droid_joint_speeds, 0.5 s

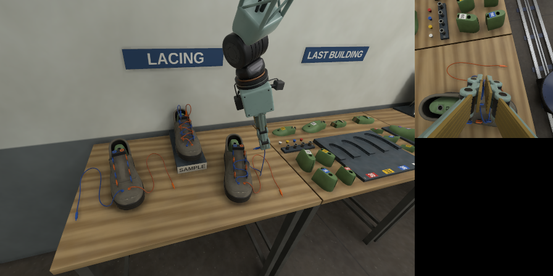R joints 5 36 104 -31 44 127, 769 -185 197, -2 -36 -93, -95 29 -9, 5. Torso joints 162. Camera 305 176 585, 79 -25 -56, -28 -96 3

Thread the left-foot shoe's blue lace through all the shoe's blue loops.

[-0.14, 0.22, -0.32, 0.12, 0.40, 0.56, 1.00, 0.000]
